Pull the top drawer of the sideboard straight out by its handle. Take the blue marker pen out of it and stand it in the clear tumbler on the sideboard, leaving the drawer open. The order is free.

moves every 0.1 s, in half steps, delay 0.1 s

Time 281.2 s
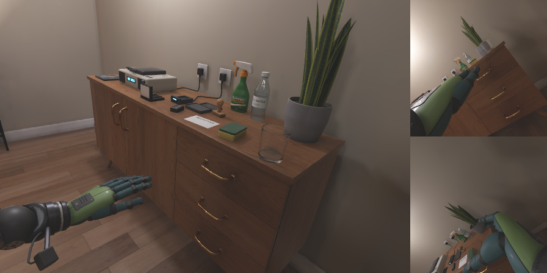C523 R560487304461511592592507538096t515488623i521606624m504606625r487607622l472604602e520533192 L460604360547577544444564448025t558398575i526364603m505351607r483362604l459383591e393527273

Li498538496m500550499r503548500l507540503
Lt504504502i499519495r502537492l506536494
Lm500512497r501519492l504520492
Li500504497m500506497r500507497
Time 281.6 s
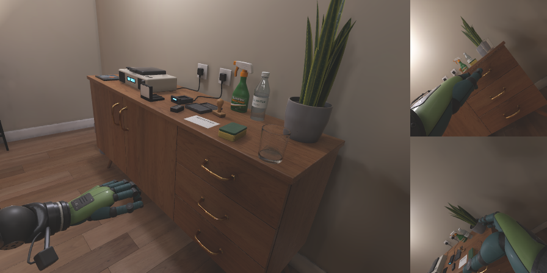C523 R560487304461511592592507538096t515488623i521606624m504606625r487607622l472604602e520533192 L460604360547577544444564447000t563403579i523415608m505410614r487415609l467423596e393527273

Ll501503499
Lt502502501i500501500
Lt512521514i499495511m500498503r500499502l500501500
Lt506552533i499484518m500491509r500493508l500495506
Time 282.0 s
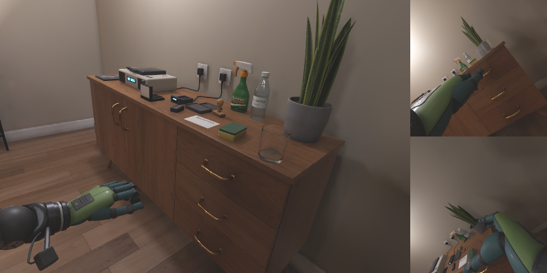C523 R560487304461511592592507538096t515488623i521606624m504606625r487607622l472604602e520533192 L460604360547577544444564447000t565405580i523419605m505416611r487421606l469431591e393527273

Lt478580542i498479516m500483512r501482513l502482513
Lt443585528i499483506m499483509r501480512l503470511
Lt448558511i499496501m499491504r501484507l502471502
Lt469524500i500499500m500496502l502485497
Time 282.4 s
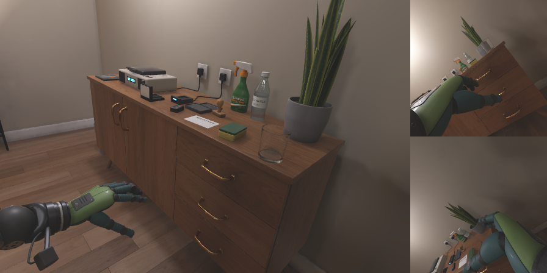C523 R560487304461511592592507538096t515488623i521606624m504606625r487607622l472604602e520533192 L460604360547577544444564448071t549483625i521395624m504399624r487404619l470411605e393527273

Lt490511497m500498501r500496501
Lt495505498r500497500l501499500
Ll501501501
L502500501t498494501i500502501m500502500r500502500l500501501
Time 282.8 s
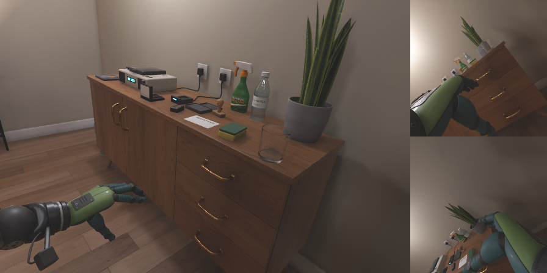C523 R560487304461511592592507538096t515488623i521606624m504606625r487607622l472604602e520533192 L460604360547577544444564448096t517511623i521396625m504394625r488395622l472396602e393527273

L511498509t499492502i500505501m500505500r500504500l500503502
L521496518t499491502i500507501m500507500r500506500l500504502
L533494532t500493501m500510500r500510500l500508504
L541494538t500494500i500505500m500506500r500506500l500504502e529518522
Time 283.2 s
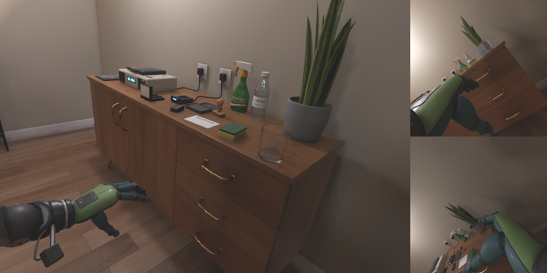C523 R560487304461511592592507538096t515488623i521606624m504606625r487607622l472604602e520533192 L462603362547576544444564448089t515504625i521401626m504399625r488398622l472399604e394528274

L547492543t500498500i500508500m500505500r500508500l501507503e536520523
L549492545t500496499i500509499m500506500r500506500l501504502e536520526
L549492545t500492500i500509500m500510500r500510500l500505502e531518532
L549492545t500494500i500499500m500502500r500504500l500503501e525516538
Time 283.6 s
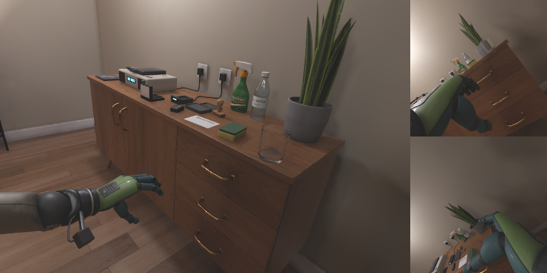C523 R560487304461511592592507538096t515488623i521606624m504606625r487607622l472604602e520533192 L472602371547577544444564448075t515499625i521411626m504407625r488409622l473407608e401532279

L547492543t500499500i500501500m500501500r500501500e523514541
L547492543t500497500i500506500m500505500r500504500l500504500e523514541
L549492545t500491500i500510500m500512500r500510500l500509500e527512542
L547492543t500489500i500511500m500512500r500512500l500512500e527512542
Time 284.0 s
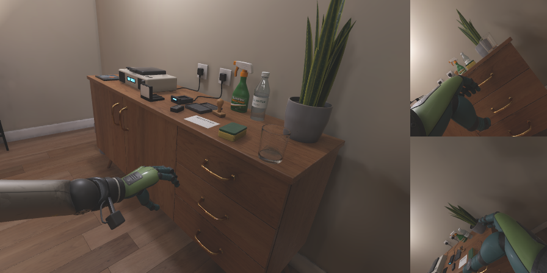C523 R560487304461511592592507538096t515488623i521606624m504606625r487607622l472604602e520533192 L482600381547576544444564448065t515493625i521415626m504413625r488414622l473411609e406535288

L547492543t500490500i500505500m500511500r500510500l500511500e529510543
L547494543t500492500i500506500m500505500l500505500e530508545
L549492545t500497500m500504500l500503500
L546492545i500502500m500501500l500501500
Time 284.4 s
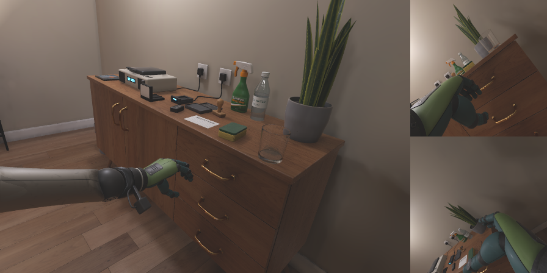C523 R560487304461511592592507538096t515488623i521606624m504606625r487607622l472604602e520533192 L493598390547576544444564448040t515481625i521425626m504427625r488427622l473425609e413538298

L549490545t500494499i500505499m500503499
L550492543t500498500i500501500m500501500
L547496541
L544498541m500499500
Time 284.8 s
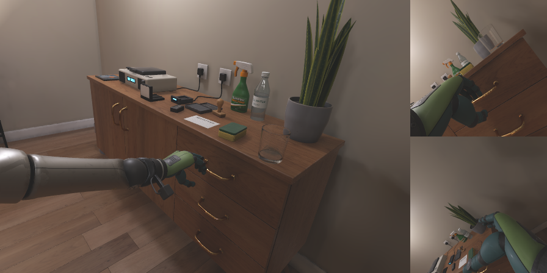C523 R560487304461511592592507538096t515488623i521606624m504606625r487607622l472604602e520533192 L502597399547576544444564447033t515477624i521430625m504429625r488427622l472426609e421538307

L540504540e543494545
L537512534
L530522529
L529528525
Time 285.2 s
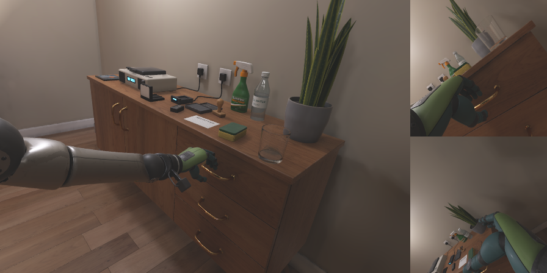C523 R560487304461511592592507538096t515488623i521606624m504606625r487607622l472604602e520533192 L512598408547577544444564447034t515478625i521429626m504428625r488427622l472426609e431537316

L518534516
L509534508
L503528503
L502520501t500497500i500504500m500502501r500503500l500502500
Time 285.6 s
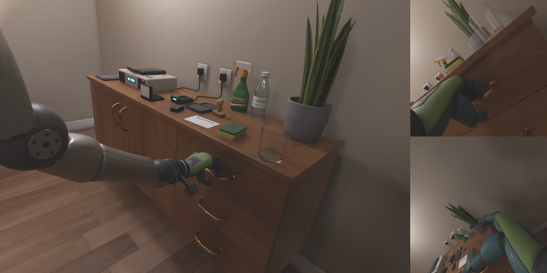C523 R560487304461511592592507538096t515488623i521606624m504606625r487607622l472604602e520533192 L516605412547576544444564447034t515478625i521429626m504428625r488427622l472426609e442535323

L500512500t500494500i500506500m500504501r500506500l500505500
L500506500t500494500i500507500m500505500l500505500
Lt500494500i500507500m500506500r500506500l500505500
Lt500495500i500507500m500506500r500506500l501500500
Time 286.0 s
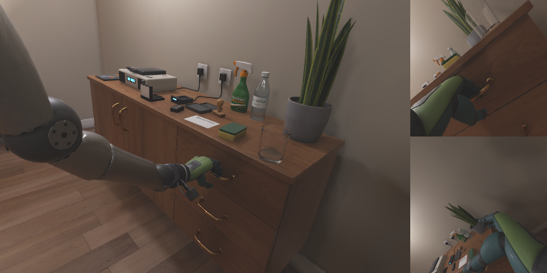C523 R560487304461511592592507538096t515488623i521606624m504606625r487607622l472604602e520533192 L517607412547576544444565448025t515473625i521434626m504432626r488432622l472429609e445533326

Lt500495500i500507500m500506500r500506500l500499500
Lt500495499i500501499m500506499r500506500l500499500
Lt500495500m500506500r500506500
Lt500496500m500505500r500506500
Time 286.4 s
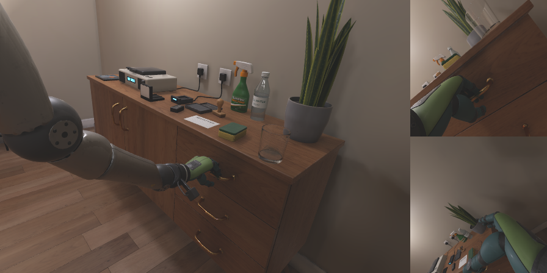C523 R560487304461511592592507538096t515488623i521606624m504606625r487607622l472604602e520533192 L517607412547576544444564447013t515467625i521438627m504439626r488440622l473429609e445533326

Lt499496500m500505500r500506500
Lt499495500m500506500r500501499
L498502499m500505500r500500499
Lt500495500
